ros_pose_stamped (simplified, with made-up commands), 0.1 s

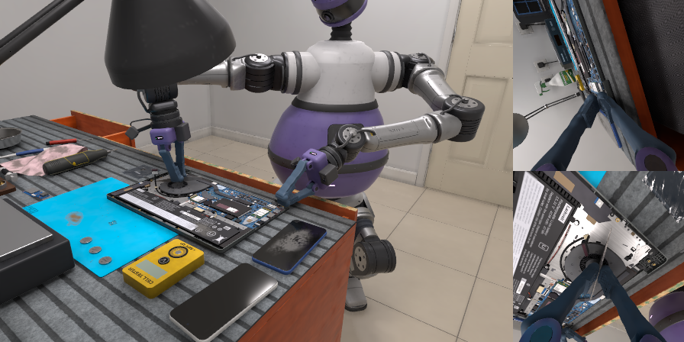R 392 -493 791, 5 13 -99, -93 37 0, 1. L 524 -267 784, 47 -79 -39, -20 33 -92, 0. Camera 1191 -418 1126, -92 13 -38, 13 99 1
right_pose: {position: {x: 0.3918, y: -0.4929, z: 0.7909}, orientation: {x: -0.558, y: 0.827, z: 0.039, w: 0.057}}
right_gripper: {position: 0.0007}
left_pose: {position: {x: 0.5235, y: -0.2674, z: 0.7842}, orientation: {x: -0.221, y: 0.803, z: -0.534, w: 0.146}}
left_gripper: {position: 0.0000}

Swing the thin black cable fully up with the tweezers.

right_pose: {position: {x: 0.3919, y: -0.4930, z: 0.7860}, orientation: {x: -0.558, y: 0.827, z: 0.040, w: 0.058}}
right_gripper: {position: 0.0000}
left_pose: {position: {x: 0.5248, y: -0.2668, z: 0.7803}, orientation: {x: -0.222, y: 0.804, z: -0.531, w: 0.147}}
